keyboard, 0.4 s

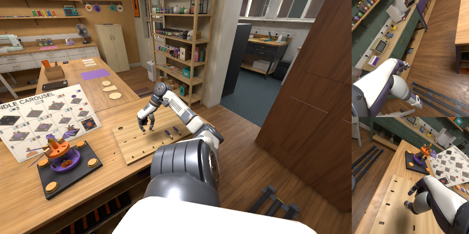R -154 501 552, 1 99 -14, -93 -4 -37, 8, tips 15 30 124, 15 64 126, 7 43 74, -10 40 66, -21 39 60. L -549 330 -314, 0 100 0, 99 0 -16, 96, tips 15 12 123, 21 -106 124, 4 -106 125, -13 -107 122, -28 -104 102. Base. Head -81 37. Camera 631, 0 61 80, 100 0 0

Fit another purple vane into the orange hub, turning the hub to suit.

R> d89 f39 w26 q6 x1
